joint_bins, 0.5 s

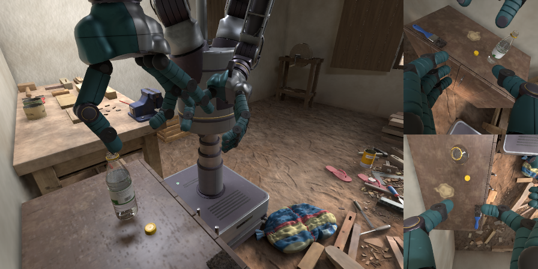R joints 37 20 2 107 -25 44 -112, 510 -590 299, 0 0 -100, -6 100 0, 67, tips 0 -59 232, 37 164 206, 0 36 212, -37 164 206. L joints -36 64 -2 130 -23 -52 90, 459 -370 207, 30 -78 -55, -84 -49 25, 106, tips 0 69 232, 37 -65 235, 0 -65 235, -37 -65 235. Torso joints 233. Camera 922 -730 491, -72 53 -45, 61 79 -4

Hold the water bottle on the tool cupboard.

129 141 127 120 125 123 126 54 128 142 114 128 128 129 128 124 125 128 128 129 127 184 128 87 87 78 100 133 128 128 128 128 128 128 128 128 128 128 128 128 127
